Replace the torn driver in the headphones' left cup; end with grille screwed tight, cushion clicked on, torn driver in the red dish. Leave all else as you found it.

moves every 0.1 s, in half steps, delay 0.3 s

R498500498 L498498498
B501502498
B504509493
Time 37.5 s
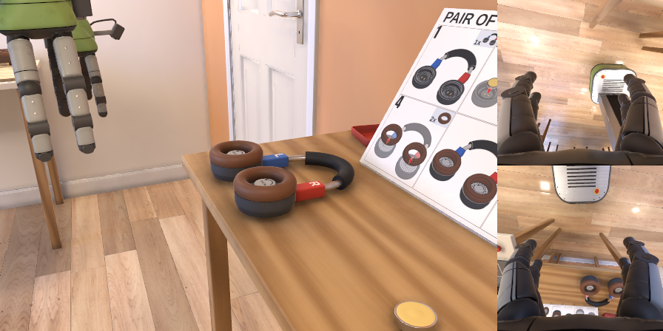C522 R449533362500600500452500588126t518426647i518574647m482574647r482426647e419497297 L422550456500600500547500412126t518574647i518426647m482426647r482574647e380507394

B509517486
B514526479
B518534473
B522541467
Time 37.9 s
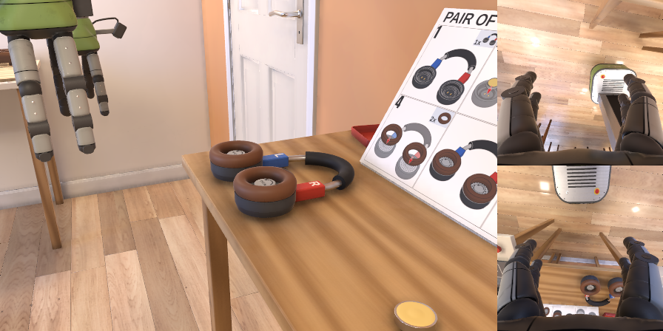C522 R450533363500600500454500589126t518426647i518574647m482574647r482426647e419497298 L423550457500600500546500411126t518574647i518426647m482426647r482574647e380506395

B525547462
B528552457
B531556454
B532558452
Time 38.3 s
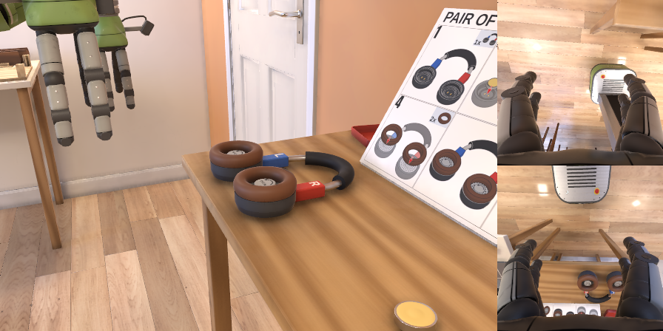C522 R453533377500600500463500593126t518426647i518574647m482574647r482426647e416497315 L436550473500600500536500407126t518574647i518426647m482426647r482574647e388507416

R502500500 B533560450
B534560450
B533559451
B532558452
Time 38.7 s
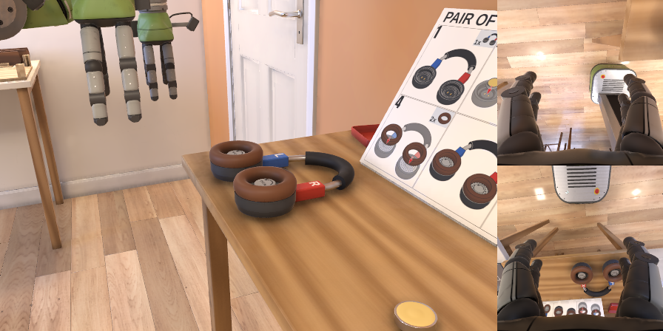C522 R459533391500600500475500597126t518426647i518574647m482574647r482426647e414497332 L454550489500600500524500403126t518574647i518426647m482426647r482574647e397506436

L500498496 B530555455
B527550459
B523544464
B520538469
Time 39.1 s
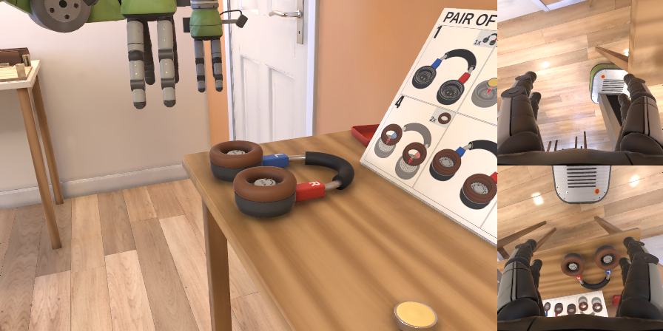C522 R470533410500600500491500600126t518426647i518574647m482574647r482426647e417497361 L481550507500600499508499400126t518574647i518426647m482426647r482574647e419506466

B516530475
B512523481
B508515488
hold
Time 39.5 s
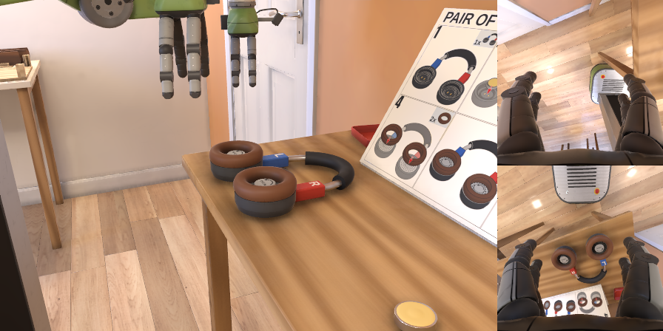C522 R477533419500600500500500600126t518426647i518574647m482574647r482426647e419497373 L497551515500600499500499400126t518574647i518426647m482426647r482574647e429506478

hold
hold
hold
hold
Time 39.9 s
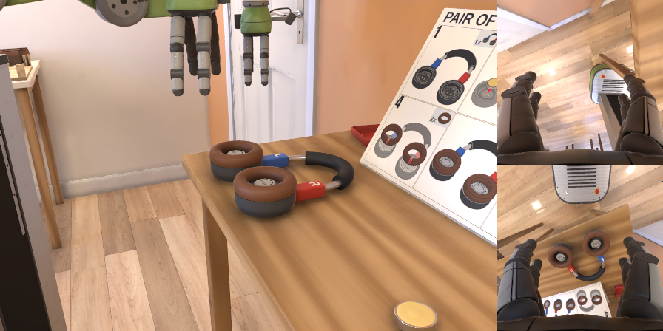C522 R480533422500600500503500600126t518426647i518574647m482574647r482426647e420497379 L502551517500600499497499400126t518574647i518426647m482426647r482574647e435506483

hold
hold
hold
hold
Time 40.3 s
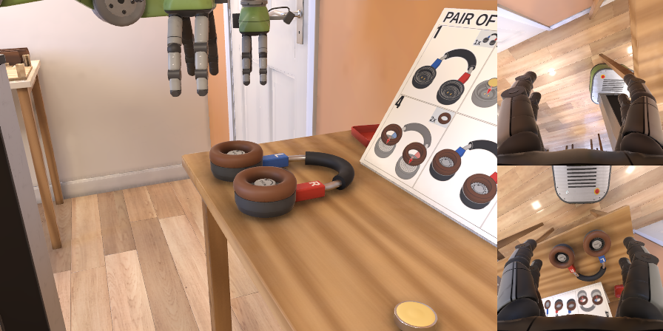C522 R480533421500600500503500600126t518426647i518574647m482574647r482426647e421497380 L502550516500600499497499400126t518574647i518426647m482426647r482574647e435507484

hold
R509510489504494500500t500505500i500495500m500495500r500505500 L505500478500510500500t500494500i500506500m500506500r500494500
R523524477508488500500t500511500i500489500m500489500r500511500 L513504459500520500500t500489500i500511500m500511500r500489500
R540536464512482501500t500511500i500489500m500489500r500511500 L520506441500528500500t500489500i500512500m500512500r500489500
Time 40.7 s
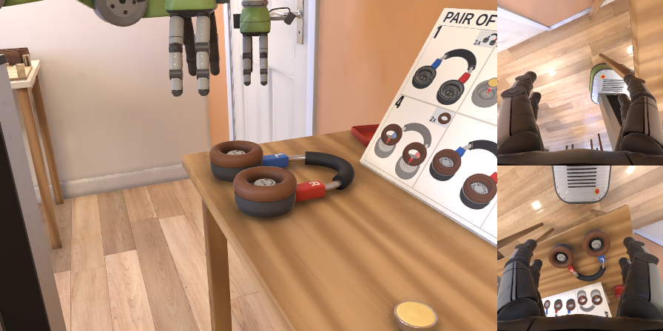C522 R480533422500600500503500600126t518426647i518574647m482574647r482426647e421497380 L502550516500600499497499400126t518574647i518426647m482426647r482574647e435507484

R551546455516478503500t500509499i500489499m500489499r500511499e514530503 L524506427500532500500t500491500i500511500m500511500r500489500
R557554449518474503500t500506500i500489500m500489500r500511500e520522501 L523506421500536500500t500494500i500504500m500504500r500496500e502502494
R559558445518472501500t500505500i500489500m500489500r500511500e512510501 L519506421500536500500t500496500i500503500m500503500r500496500e505508488
R559556447518474499500t500506500i500488500m500488500r500512500 L515506421498536500500t500498501i500512501m500512501r500488501
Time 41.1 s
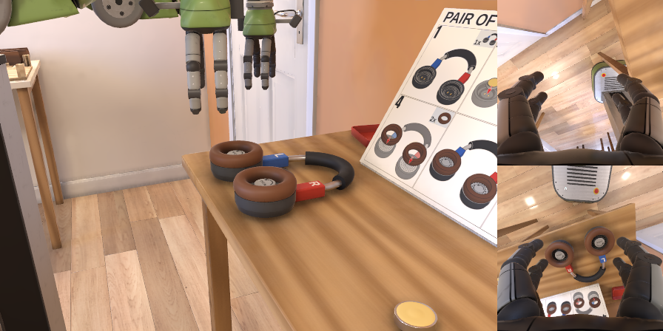C522 R488540415497600508490491599106t518439647i518560647m482560647r482440647e423503380 L506552505500600500478500403106t518561647i518440647m482440647r482561647e435507481

R553550451516476501500t500507500i500489500m500489500r500511500 L511506419498536500500t500504500i500501500m500501500r500499500
R542540462512480501500t500508500i500489500m500489500r500511500 L507508418498536500500t500500499i500500499m500500499r500500499
R530528474508486498500t500508500i500488500m500488500r500512500 L503508418498538500500t500499499i500496499m500496499r500504499
R515512487t500509500i500488500m500488500r500512500 L497506418498538500500
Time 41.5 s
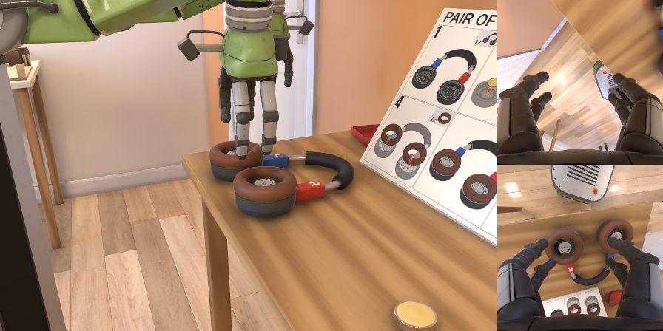C522 R499551406493598520474479594086t518446647i518548647m482548647r482452647e428505380 L510553490500600500455500411095t518557647i518447647m482447647r482553647e436508479

R502502496t500509500i500488500m500488500r500512500 L493506419498536500500
Rt500509500i500495500m500495500r500505500 L489506421498536500500i500499500m500499500r500501500
Rt500511500i500496500m500496500r500504500 L485506421498536500500
Ri500499500m500499500r500501500 L479506423498536500500
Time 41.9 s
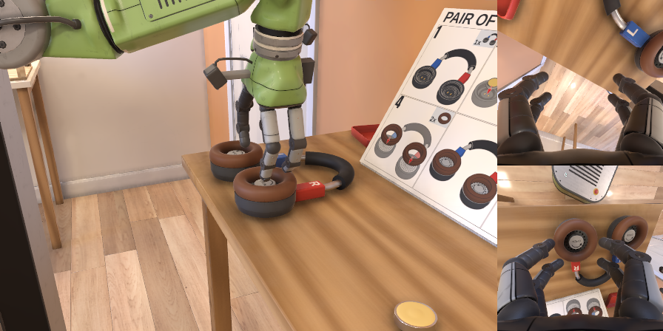C522 R505556401490597524466474590062t518456647i518534647m482534647r482466647e435508380 L511555472499600500432500427097t518557647i518444647m482444647r482556647e436509476

Rt500507499i500486497m500486497r500514497 L473508424500536500500
Rt500502500i500498500m500498500r500502500 L464508428500536500500
Rt500505499i500495499m500495499r500505499 L454508433498536500500
Rt500502500i500505501m500505501r500495501 L446506439498536500500
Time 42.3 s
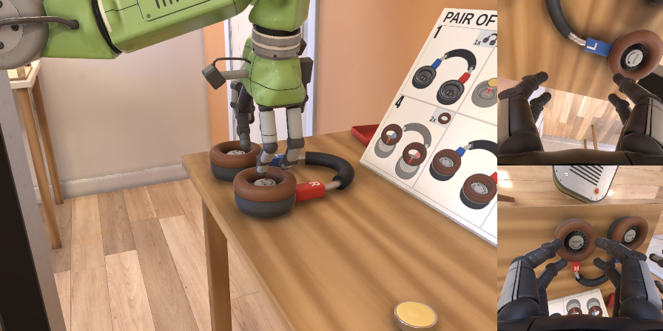C522 R505556401491597524466475590045t518468647i518529647m482529647r482471647e434508380 L507556455500600500415500448098t518557647i518443647m482443647r482557647e435510474

L445506445498534500500
L455506455498528502500
L466506468498528502500
L481502483500550502500
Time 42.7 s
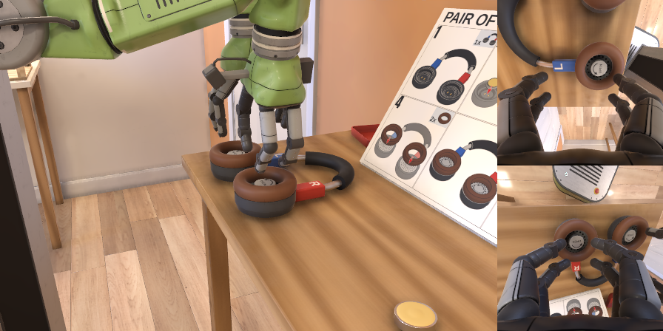C522 R505556401491597524466475590037t518472646i518525646m482525646r482475646e434508380 L498558440501600501404501472098t518557647i518443647m482443647r482557647e430511473

L492500494500574502500
L500498498498586500500
L498500502500590500500
L498498502500590500500
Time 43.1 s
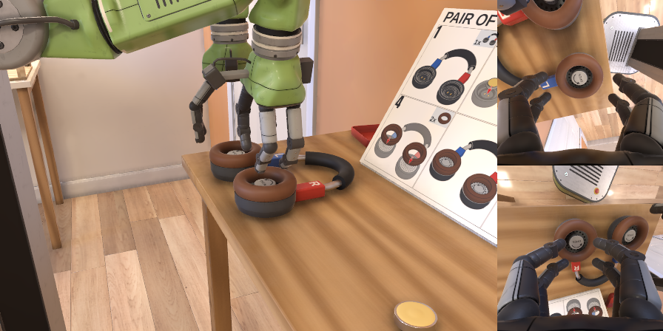C522 R505556401491597524466475590039t518472646i518527647m482527647r482473647e434508380 L492559434500600501400500505098t518557647i518443647m482443647r482557647e427512473

L498498500500590502500
L498500500500590502500
L500500500500584500500
L500498502500552500500
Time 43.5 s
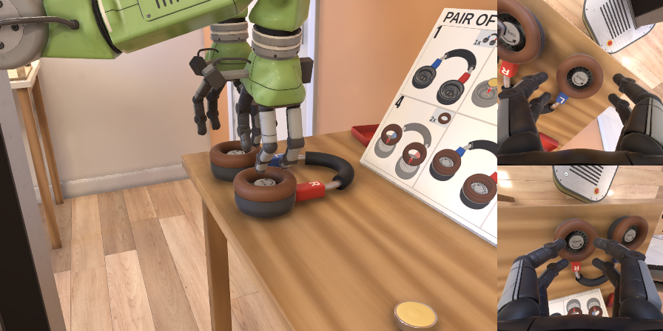C522 R505556401491597524466475590039t518472646i518527647m482527647r482473647e434508380 L492559434500600500425500566098t518557647i518443647m482443647r482557647e428514473

L498498502502518500500
hold
L498500500500500500500
hold
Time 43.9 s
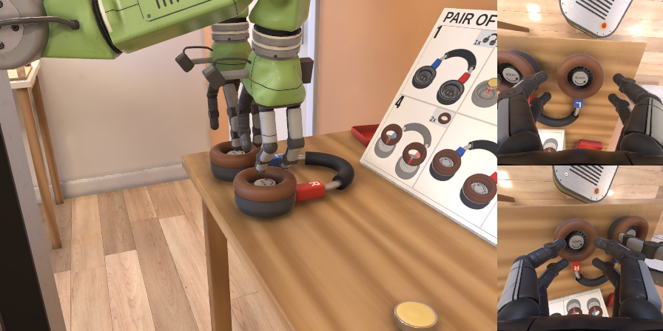C522 R505556401491597524466475590039t518472646i518527647m482527647r482473647e434508380 L492559434500600500464500593098t518557647i518443647m482443647r482557647e428516473

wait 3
R496498500 L498498500
L496498500
Re504518500 Le500516500
hold
hold
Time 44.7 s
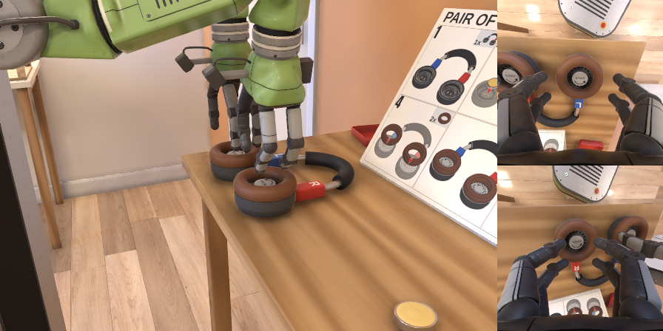C522 R504556401491597524466475590039t518472646i518527647m482527647r482473647e434508380 L492559434500600500464500593098t518557647i518443647m482443647r482557647e428516473

hold
R498510502 L500512502
R498520500 L500526502
R498522500 L500532502500502500500
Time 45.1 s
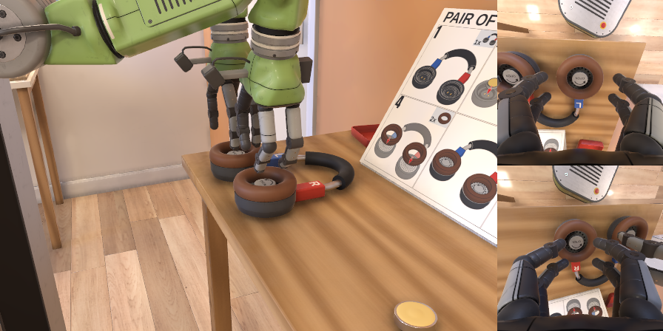C522 R504556401491597524466474590039t518472646i518527647m482527647r482473647e435510380 L492559434500600500464500593098t518557647i518443647m482443647r482557647e428517473

R498520500500502500500 L498532500
R498520500 L498528500
R498518500 L498520500
Rr500499500
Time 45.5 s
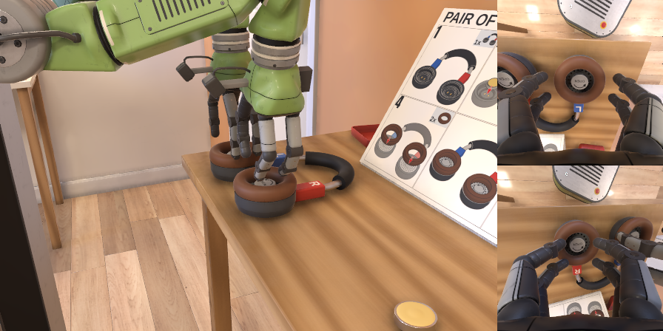C522 R504560401491597524466474590039t518472646i518527647m482527647r482473647e434512380 L492564434499600500465500594098t518557647i518443647m482443647r482557647e428519473

Rt500498501 Le498512502
Rt500498502r500497501 L500500502
Rt500497502
R496510504r500496501
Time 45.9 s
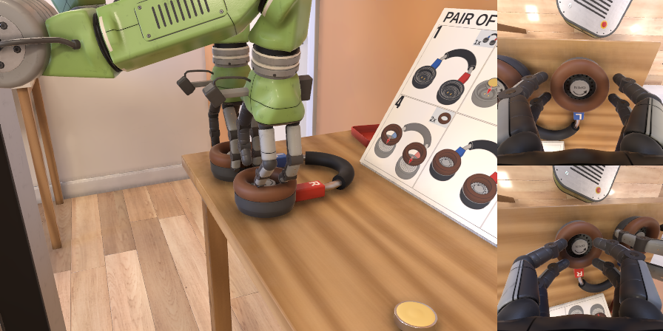C522 R504562401491597523467475591038t519474645i518527647m482527647r482474646e434513380 L492568434500600500465500594098t518557647i518443647m482443647r482557647e428521473

R496510504 L500502500
Rt500496502r500495501 Lt500496500i500503500m500503500r500497500
Lt500494500i500505500m500505500r500495500
Rt499495502r500495501 Li500505500m500505500r500495500
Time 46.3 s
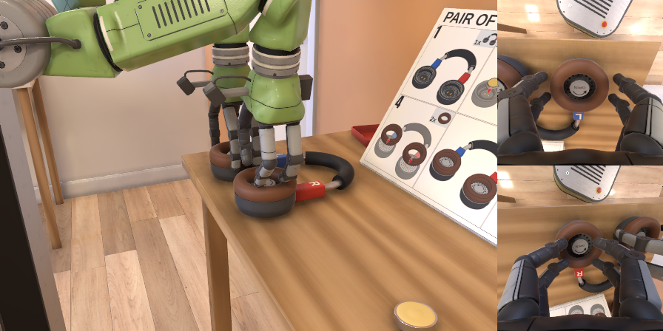C522 R505562401491597523467476591037t519474646i518527647m482527647r482474646e434513380 L492568435500600500465500594098t518557647i518443647m482443647r482557647e428521473

Li500505500m500505500r500495500
Rr500495501 L500500500i500505500m500505500r500495500
Rt499494502 Lt500498500i500505500m500501500r500495500
Lt500497500i500501500r500499500
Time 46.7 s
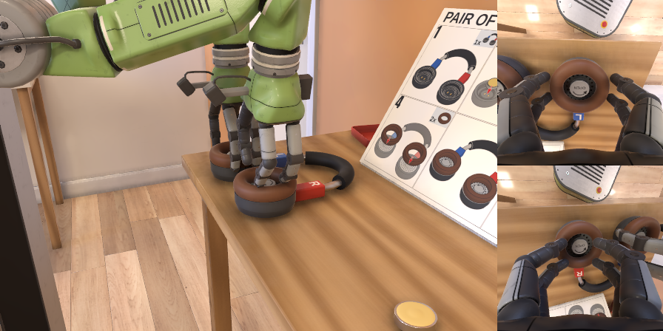C522 R505562401492597523467476591038t519474646i518527647m482527647r482473646e434513380 L492569434500600500465500594089t518552647i518447647m482447647r482553647e428521473

Lt500496500i500499500
hold
Rt500494502 Li500508500m500508500r500492500
Lt500490500i500520499m500520499r500481499
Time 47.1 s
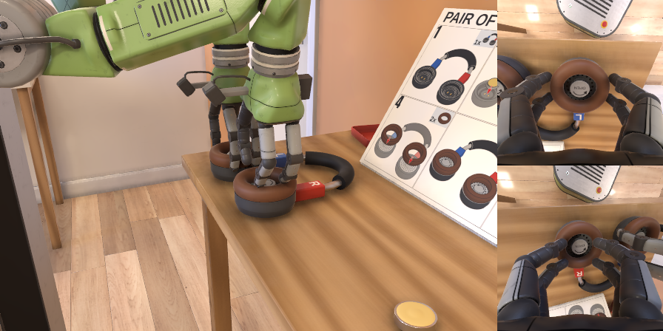C522 R504562401492597523467476591038t518473647i518527647m482527647r482472646e434513380 L492569434500600500465500594084t518549646i518449646m482448646r482550646e428521473

Rt500493501 Lt500482499i500530497m500530497r500472497
Rr500496501 Lt500481499i500530497m500530497r500470497
L500498502496500498500t500482498i500528497r500471496
L500496502494500498500
Rt499493502 L500496502492500498500
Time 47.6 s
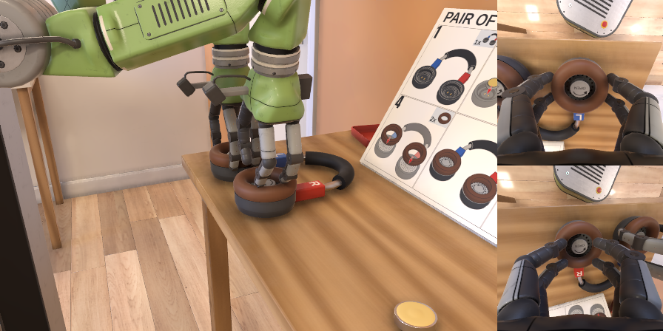C522 R504562401492597523467476591038t519473646i518527647m482527647r482472646e434513380 L492569434500600500465500594074t518545647i518455647m482454647r482546647e428521473

L500494502492500496500
L500498502492500496500i500520497
Rr500497502 L500496502492500498500t500490499
Rt500493502 L500490500i500516497m500519497
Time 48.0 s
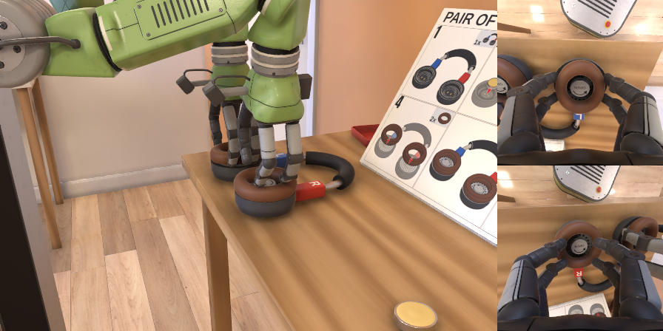C522 R504562401492597523467476591039t518473646i518527647m482527647r482471646e434513380 L492568435501600496465504594063t519540646i518461647m482459647r482541646e426521474

L500484500
Rt500493502r500498501 L500480498504500502500i500513497m500516497
L500476498508500502500
L502472498512500505500r500482497
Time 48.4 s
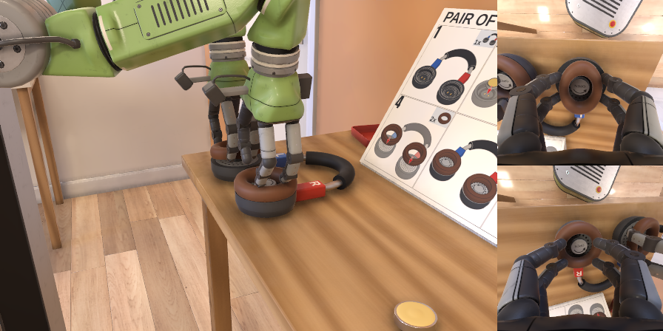C522 R505562401492597523467476591039t518472647i518527647m482527647r482471647e434513380 L492566435503600492465509593055t519537646i518466646m482464647r482537646e424522476

Rt500492501 L502472498512500505500i500511498
L502482498508500502500r500484497
hold
L500498500
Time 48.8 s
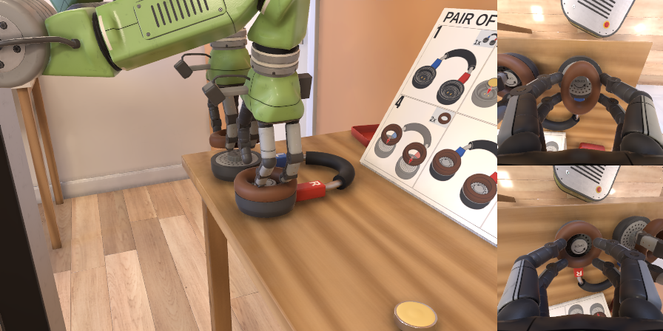C522 R505562401492597523467476591039t518473647i518527647m482527647r482471647e434513380 L492560435501600499465501594050t519534646i518468646m482465646r482535646e428518473

Rr500498501
L502500500t500496499i500507499m500511498r500486498
L515502511500502500500t500498500i500504500m500508499r500489499
Rr500499501 L531502524500506500500t499500500i500502500m500507499r500491499
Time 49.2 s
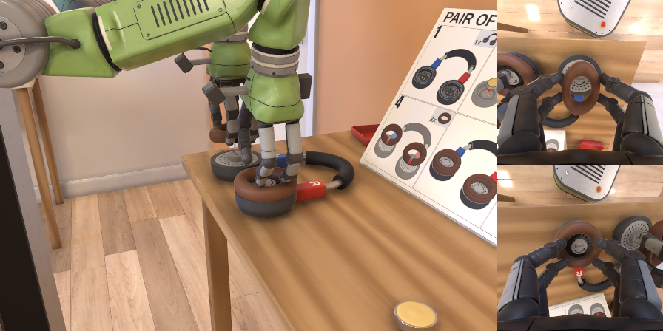C522 R505562401492597523467476591039t518472646i518527647m482527647r482471647e434513380 L492559435500600500465500594049t519534646i518469646m482466646r482534646e429517473

L548504539500510500500t500501500i500501500m500505499r500493499
L563504552500512500500i500501500r500494499
L572504560500512500500t500501500m500504500
L576502563500514500500i500501500r500495499
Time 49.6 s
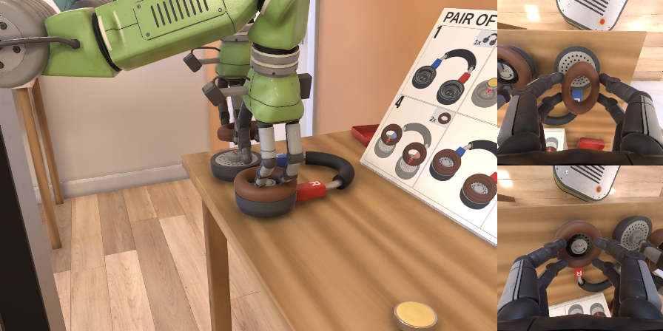C522 R505562401492597523467476591039t518472646i518527647m482527647r482471647e434513380 L496560438500600500468500595050t518535646i518469646m482466646r482534646e430518472

Rr500499500 L576502563502514498500i501500500m500504500
L576504563502514498500t500501500i500503499
L576504563500514498500
L574506561500514498500
